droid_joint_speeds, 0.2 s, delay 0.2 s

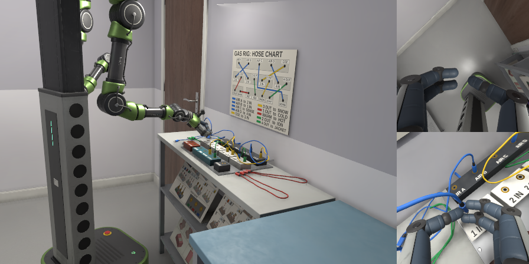R joints 10 -18 103 22 -15 104, 515 -347 925, 56 -55 -62, -80 -57 -21, 0, tips 0 -7 129, 12 13 132, -12 3 128. L joints 27 -14 140 29 -110 100, 359 341 1059, 11 31 -94, 48 -85 -23, 16, tips 0 17 130, 12 -16 131, -12 -16 131. Torso joints 744. Base. Camera -721 -1387 1334, 72 65 -24, 68 -73 3

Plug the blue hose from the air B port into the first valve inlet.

[0.01, 0.02, -0.07, 0.06, 0.05, -0.07, 1.00, 0.000, 0.000, 0.000, 0.000, 0.000, 0.000, 0.000, 0.000, 0.000, 0.00, 0.00, 0.00, 0.00, 0.00, 0.00, 0.88, 0.000, 0.000, 0.000, 0.000, 0.000, 0.000, 0.000, 0.000, 0.000, 0.000, 0.000, 0.000, 0.00]
